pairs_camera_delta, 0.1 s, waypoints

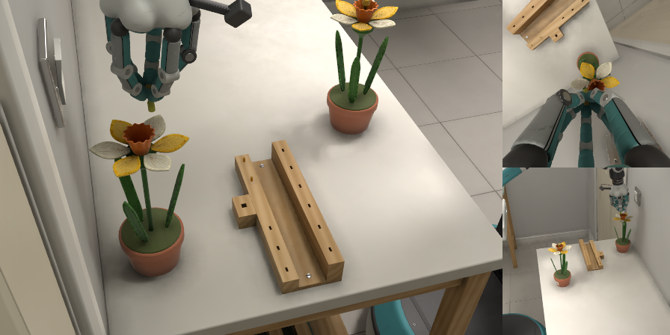R -120 -98 710, -13 76 64, -94 11 -32, 6, tips 0 -11 147, 11 -3 147, 7 10 147, -7 9 148, -10 -3 147. Base. Camera 704, 0 -74 -68

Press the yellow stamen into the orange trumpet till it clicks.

position x=-14 y=+18 z=-11 rotation rx=-0.4 ry=-0.2 rz=+0.2 grip=+5 thumb thumb_x=+0 thumb_y=+19 thumb_z=-12 index index_x=-27 index_y=+9 index_z=-20 middle middle_x=-16 middle_y=-23 middle_z=-19 ring ring_x=+17 ring_y=-24 ring_z=-21 little little_x=+25 little_y=+8 little_z=-20 | base forward=+0 left=+0 turn_left=+0.0
